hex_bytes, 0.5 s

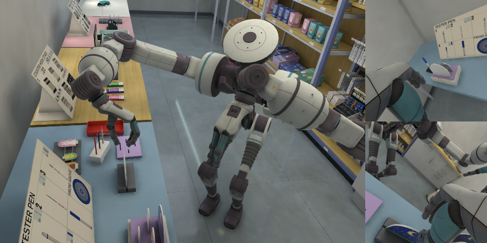R -179 701 909, 4 97 -25, 100 -2 9, 26, tips 21 35 153, 30 81 154, 6 81 154. L 176 597 760, 0 100 0, 50 0 87, 119, tips 22 14 152, 30 -130 154, 6 -130 154. Base. Camera 887, 4 55 84, 100 -8 0

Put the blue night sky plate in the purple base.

76D8669307CD7F66E0C80800800800800800800800800800800800800800800800000800800800800800800800800800800800800
